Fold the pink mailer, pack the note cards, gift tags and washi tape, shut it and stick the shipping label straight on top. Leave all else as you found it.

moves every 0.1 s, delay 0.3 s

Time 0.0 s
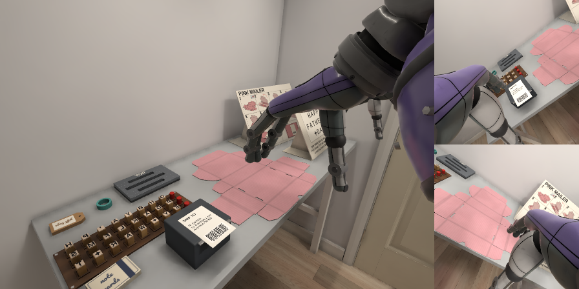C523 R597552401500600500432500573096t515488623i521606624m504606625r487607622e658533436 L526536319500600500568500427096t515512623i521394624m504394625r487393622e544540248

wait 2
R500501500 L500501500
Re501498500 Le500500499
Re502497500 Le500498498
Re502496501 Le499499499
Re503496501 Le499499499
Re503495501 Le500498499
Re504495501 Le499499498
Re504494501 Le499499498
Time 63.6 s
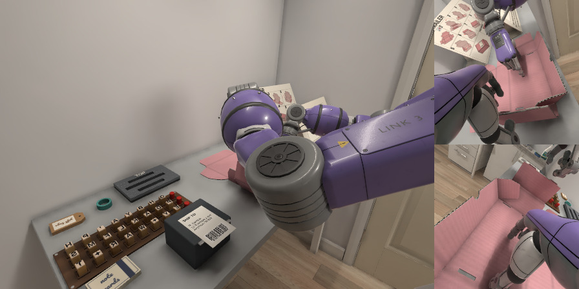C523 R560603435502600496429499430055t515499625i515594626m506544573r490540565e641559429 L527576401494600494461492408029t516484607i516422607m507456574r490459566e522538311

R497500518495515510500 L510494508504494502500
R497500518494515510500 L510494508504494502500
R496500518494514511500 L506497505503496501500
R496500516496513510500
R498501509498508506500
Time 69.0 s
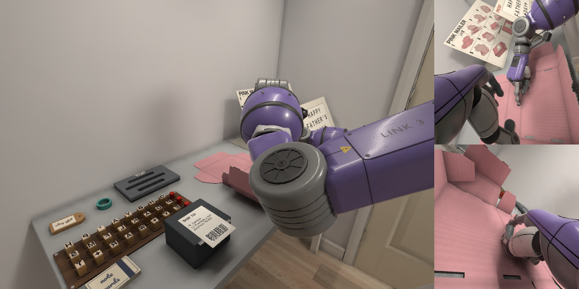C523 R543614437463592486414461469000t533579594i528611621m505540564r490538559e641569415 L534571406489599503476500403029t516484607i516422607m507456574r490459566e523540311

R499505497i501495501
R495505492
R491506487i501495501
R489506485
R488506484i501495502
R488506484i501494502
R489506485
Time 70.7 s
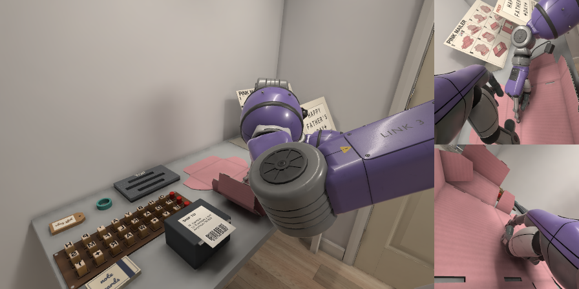C523 R536612428464592486413461468000t533578595i530607623m505540564r490538559e638570412 L534572406489599503476500403029t516484607i516422607m507456574r490459566e523540311

R520468502500503498500i500504499
R521477500500507497500i500503499
R521489498500512496500
R522495496499515495500 L500501500
R522498495499516494500 L500503498
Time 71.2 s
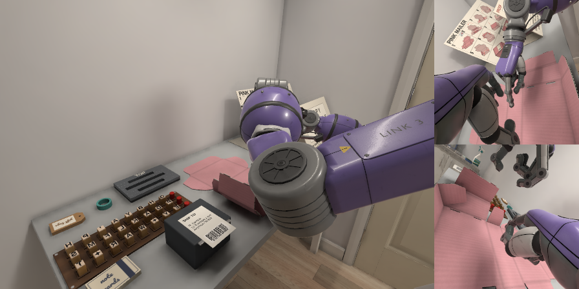C523 R546594429466593489411465472000t533578594i529609622m505540564r490538559e650570417 L534571406489599503476500403029t516484607i516422607m507456574r490459566e523540311

R521498495500517494500 L499505497500499501500
R520498495500517494500 L498506496500498501500
R521499494500516494500 L498507496
R521499495500516494500 L498507496500499500500
R521498496500517494500 L498506496500498500500
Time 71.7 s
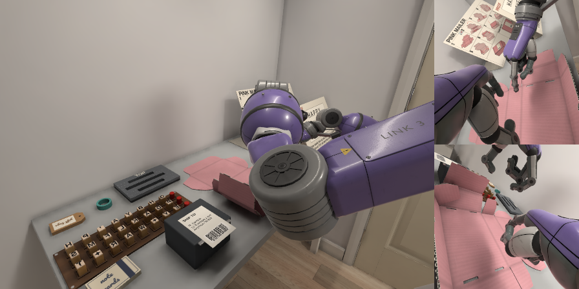C523 R559592427475597498403475505000t533578594i529610622m505540564r490538559e661574410 L533574405488599503477500403029t516484607i516422607m507456574r490459566e523541309

R521498495500517494500 L499504497
R521499495500516494500
R521499495500516494500
R519498496500515494500
R511499497500509496500
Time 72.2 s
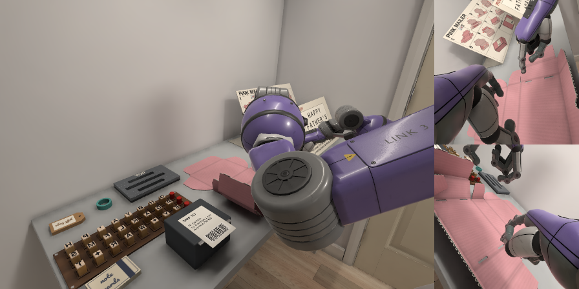C523 R570591424484599504407484532000t533578594i529610622m505540564r490538559e666578400 L532576404488599503479500402029t516484607i516422607m507456574r490459566e524542307

hold
hold
R500500500
hold
hold
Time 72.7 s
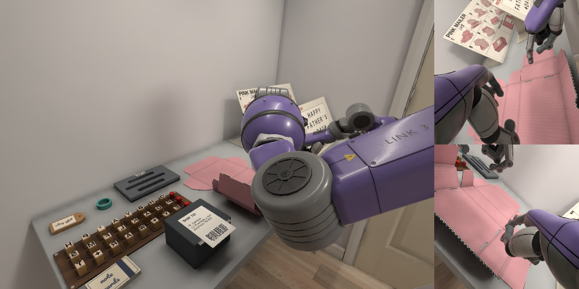C523 R575590423491599505412489546000t533578594i529610622m505540564r490538559e666579395 L532576404488599502479500402029t516484607i516422607m507456574r490459566e524542307

hold
L500499500
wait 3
Lt500500501i500499502
Lt501504508i499494510
Lt502513515i498483516
Lt498523515i499478514
Lt498523508i501483506
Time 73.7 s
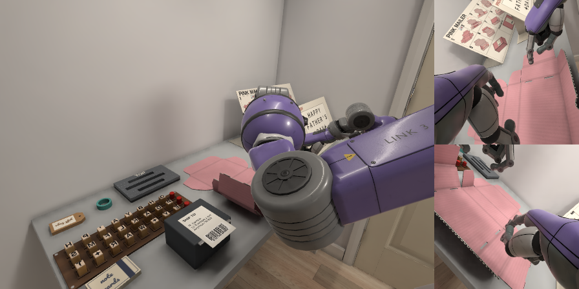C523 R575591423491599505412489545000t533578594i529610622m505540564r490538559e666579395 L533575404488599502479500402031t516484609i516420611m507456574r490459566e523542307

Lt499515502i502492501
Lt500506500i501496499
Lt500503500
hold
hold
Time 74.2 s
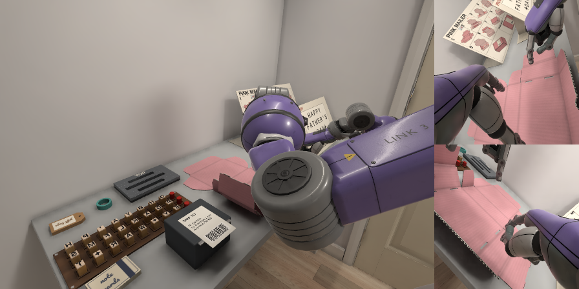C523 R575591423491599505412489545000t533578594i529610622m505540564r490538559e666579395 L533575404488599502479500402070t516511623i515396624m507456574r490459566e523542307

Rt500498502i499500500
Rt499485516i496499501m500501502
Rt494456531i491497502m501501505r500501502
Rt489429528i491496502m501502507r500501504
Rt486428514i492496501m501501506r500502506
Rt487449500i494498501m500502505
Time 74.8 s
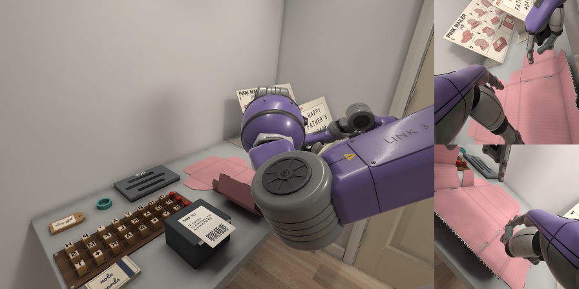C523 R575591423491599505412489545000t532571603i526610622m505540565r490538559e666579395 L532575404488599502479500402072t515512623i515394624m507456574r490459566e523542307

Rt492474496m500502504r500502503
hold
hold
R500506500t500508501i500496501 L500511500t500492502i500505502
R500512500t500514501i500490501 L499522499i500511502
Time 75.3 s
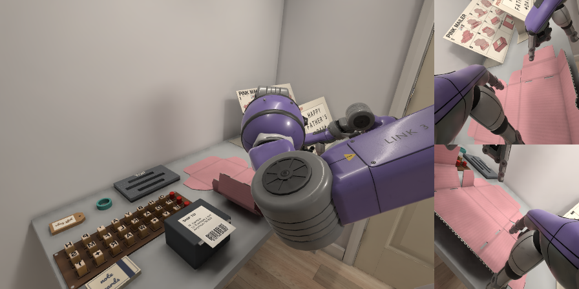C523 R575591423491599505412489545069t516490624i515606624m506543574r490540565e666579395 L533575404488599502479500402072t515512623i515394624m507456574r490459566e523542307

R500514500t500515499i500488501 L499527498i500511501
R500513500499501500500t500511494i500491500 L499525498i500506500
R501513500t500511487i500490491 L499526499i500502500
R500513501500500500500t500511484i500489485 L500525499t500501500e504506497
R500514501t500505491i501489483 L500526498t500494501i500511501m500500499r500500499
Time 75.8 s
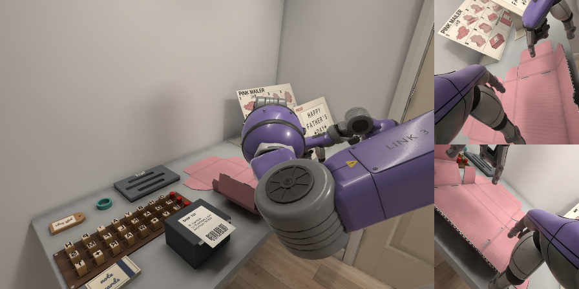C523 R575595423491599505412489546050t516503624i515593626m506543574r490540566e668579393 L532584403488599502479500402059t515505625i515406625m507456574r490459566e526546306

R500513500t500505493i500498492 L499525498t499503499i499501500m500500501r500501500
R500512500t500503497i500497496 L499525499t500499499
R499512501t500506499i500496500m500500499r500500499 L499526499t500500499
R498513502t500500499i501498498m500500499r500499500 L500521499
R497512503t500506499i500496499r500500499 L500517499t500497500i501504500r500499500
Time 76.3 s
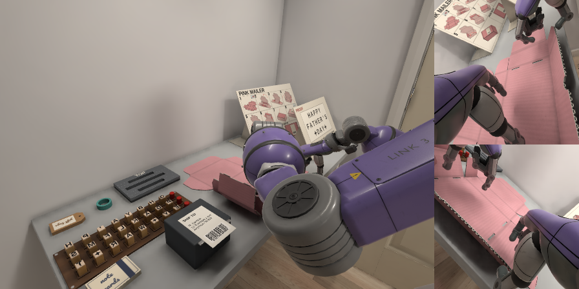C523 R575603423491599505412490546030t516517607i516579609m506543574r490540566e670580391 L532600402488599502479500402056t515504625i515409626m507456574r490460566e529550304

R496512503t500499499i500501499m500500501r500500501 L500515500t500481501i501520500m500500497r500499498
R495510504500499500500m500500501 L500514500t499499500i500499500m499500500r500499500
R491504506500493500500 L500515498i500497500
R487496507500486500500 Lt501497500i501494500m500500501
R484491506500479500500t500499500 Lt501496500i502493499
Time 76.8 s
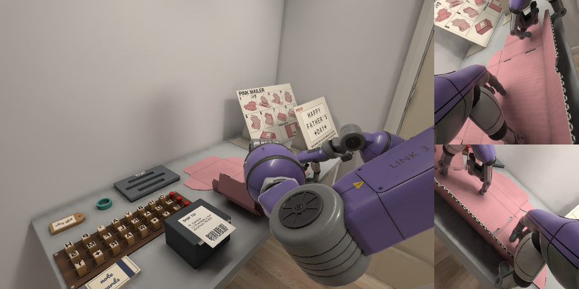C523 R574609425491599505411490545025t516519606i516576608m506543574r490540566e670580391 L532607403488599504479501402053t514502624i514412626m506456573r490459565e531552305

R484491503499474500500 Li502492499
R484492501499473500500 Li502492499
R484492498499473500500 L499515498t501495501i502491500
R484492495499473500500e481488525
R484493493500473500500 Li502490499
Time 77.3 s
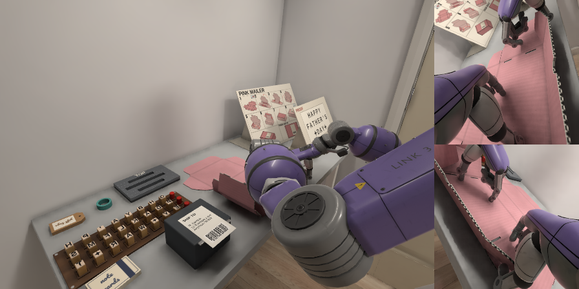C523 R567606426490600501401490507028t516517606i516577608m506543575r490540566e666574410 L532607403488599504479501402053t514502624i514410625m506456574r490459566e531553304

R484494490500472500500 Lt501495501i502490499
R486495488499473500500 Lt502493501i501498500
R487496485499475500500 Lt501485501i500510501m500500498r500500498
R488499484499478500500 Lt501478500i500520501m500500497r500500497
R488501482500487500500 Lt502468499i501530500m500500497
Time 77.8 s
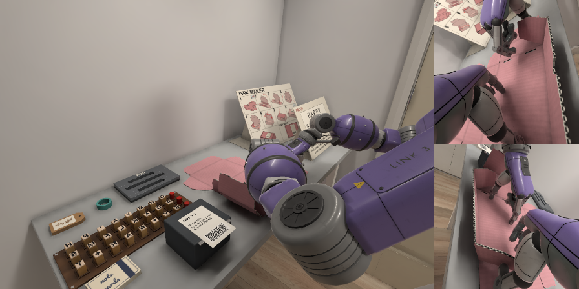C523 R559603421491600496410490457028t516517607i516577608m506543575r490540566e654567421 L532607403488599503479500402057t514502624i515404626m506456574r490459566e531553305

R489503481 Lt502469500i502528501m500500497r500500497
R492505479 Lt502478500i502520500m500500497r500500497
R496506482499500499500 Lt503492500i502508499m500500497
R500501502 Lt502499500i501502499m500500497r500500497
R504495522500501500500 Lt503502501i501498500m500500497
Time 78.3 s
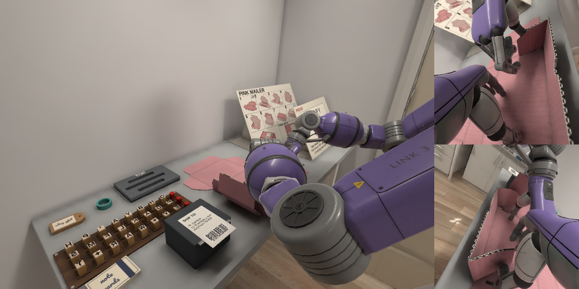C523 R553604411492599494421490440028t516517606i516577608m506543575r490540566e646567420 L532606404488599504479501402037t513488625i514417627m506456570r490459562e530553305

R508495529500506500500 Lt503505501i501496501m500500497r500499497
R511499525500513500500 Lt502506500i500495500m500499498
R512502521500521500500 Lt502507500i500493500m500500501r500499500
R511503518500525500500 Lt502508500i500492500m500500503r500500502
R506502510500517500500 Lm500501504r500501504
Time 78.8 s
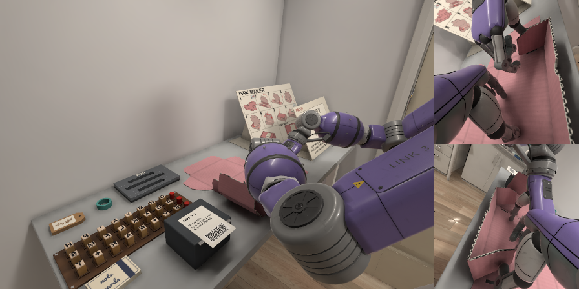C523 R557602419492599494416490447028t516517606i516577608m506543575r490540566e651566422 L532606404487599504479501402037t513489625i515418626m506456565r490458558e530553305

Lt503509500i501491500m500500503
Lm500500503r500501503
Lr500500502
Lm500500502r500500502
Lt502510500
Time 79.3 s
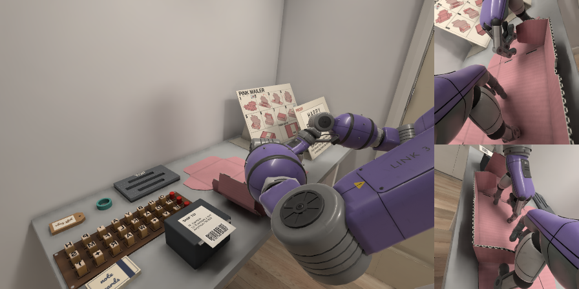C523 R561603423490599497405490470028t516517606i516577608m506543575r490540566e658568420 L532606404487599504479501402037t513489624i515417626m506456570r490459562e531553305

R498501502 Li500491499m500500501r500500501
Lm500500501r500500501
hold
hold
hold
R498480501
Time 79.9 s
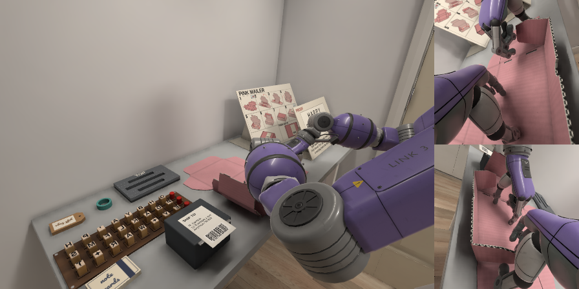C523 R560603424490599497405490469028t516517606i516577608m506543575r490540566e658568420 L532606404487599503479500402042t512490624i514410625m506456572r490459564e531553306

R500462504
R507473519501498501500 Lm500500501
R514494535501496503500
R517504544501496504500e515492510
R518506544501496504500
R517508543501496503500
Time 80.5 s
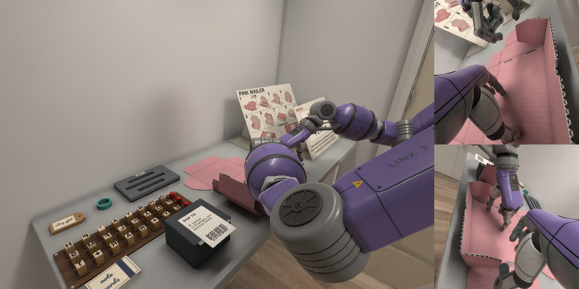C523 R564593432488599498407488466028t516517606i516577608m506543575r490540566e660564426 L532607404487599503479500402042t512490624i514410625m506456573r490459564e531553306

R516512540502496503500
R511526527
R504538510
R500528502
R499511500
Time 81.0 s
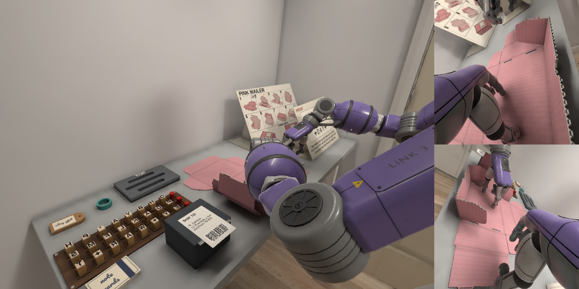C523 R573600452482598499410483460028t516517606i516577608m506543575r490540566e665561429 L532606404487599503479500402042t512490624i514410625m506456573r490459564e531553306

hold
hold
R499505501
R499511500
R498513500
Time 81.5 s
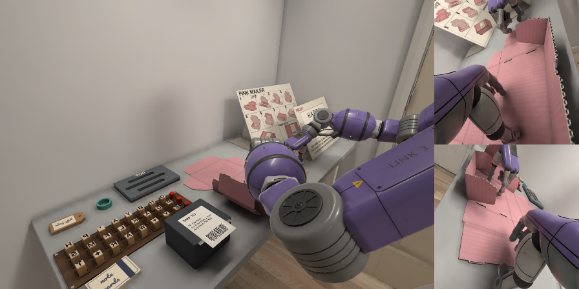C523 R574607452482598499410483460028t516517606i516577608m506543575r490540566e665562427 L532606404487599503479500402042t512490624i514410625m506456573r490459564e531553306

R498512499
R497507498
R496506495
R494506494
R494505493
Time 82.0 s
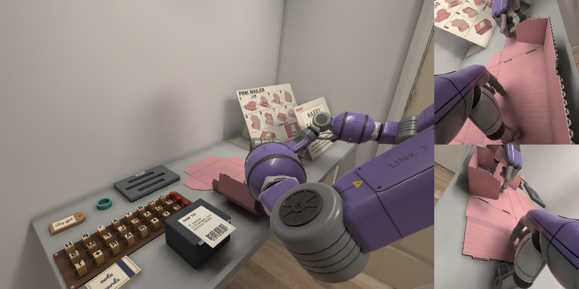C523 R574611453482598500410484460027t516518606i516577608m506543575r490540566e664563426 L532606404487599503479500402042t512490624i514410625m506456573r490459564e531553306

R495505495
hold
R497504497t503500500
R497503497
R497501497
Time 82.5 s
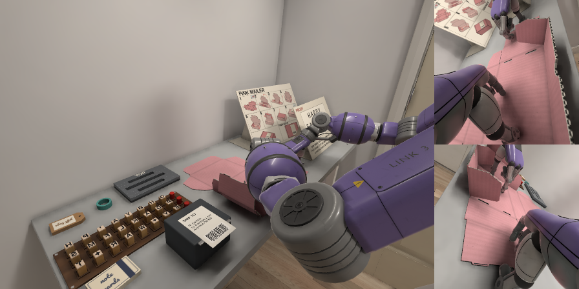C523 R572611451483599500410484460029t515516607i516577608m506543575r490540566e663564426 L532607404487599503479500402042t512490624i514410625m506456573r490459564e531553306

R497500497
R497499497t504502500
R497497497
R497495497t504503499
R497493496499500500500
R496489496t504504498
R495486495
R493486493
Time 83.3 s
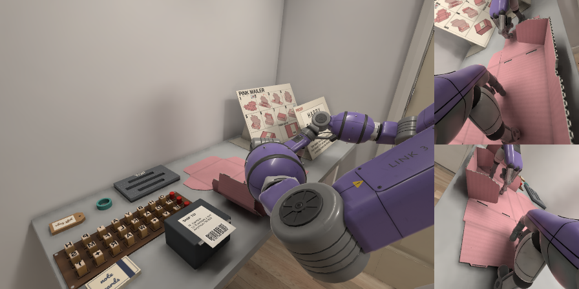C523 R572609451482598500410484460029t515516608i516577608m506543575r490540566e663563426 L532607404487599503479500402042t512491624i514411625m506456573r490459564e531553305

R492487491t503503498
R491489489
R490490488t502503498
R489492487
R490496489
